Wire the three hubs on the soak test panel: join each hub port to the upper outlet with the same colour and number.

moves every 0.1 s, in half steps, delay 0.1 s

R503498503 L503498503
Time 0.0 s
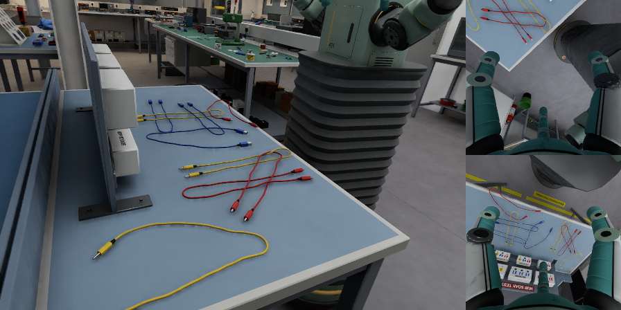C527 R548491506500600500525500403142t500418647i571541647m429541647e524454568 L563494434500600500475500597142t500582647i571459647m429459647e615461396

B502497501
B509490505
B518480511
B528470517
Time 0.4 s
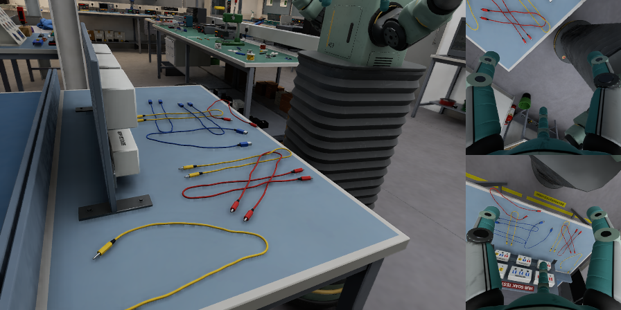C527 R547491506500600500526501403142t500418647i571541647m429541647e522454568 L563494435500600501474499597142t500582647i571459647m429459647e614461397

B536462521
B542456523
B545452525
B547450527
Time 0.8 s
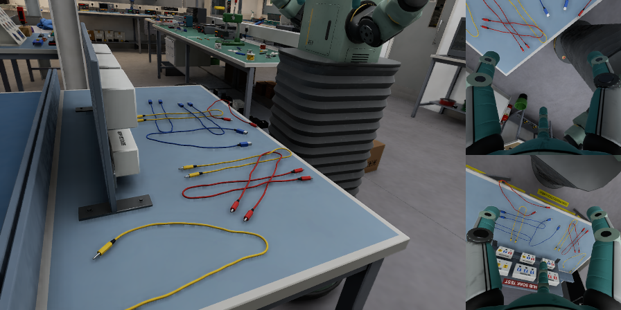C527 R528491514501600500531500405142t500418647i571541647m429541647e504455574 L548494444500600500469500595142t500582647i571459647m429459647e604461407

L510496498 B546451527
B543455525
B537461521
B530468517
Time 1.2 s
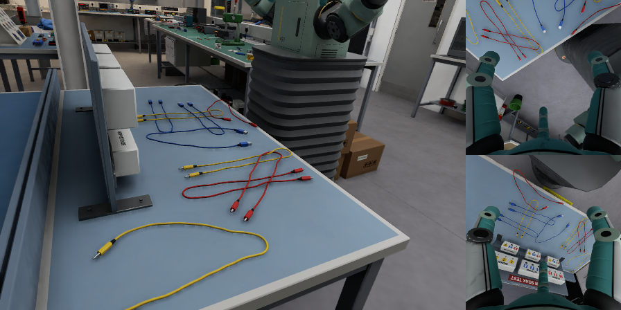C527 R508491521500600500538500408142t500418647i571541647m429541647e479454578 L532494452500600500462500592142t500582647i571459647m429459647e592462420

B521477512
B512487507
hold
hold
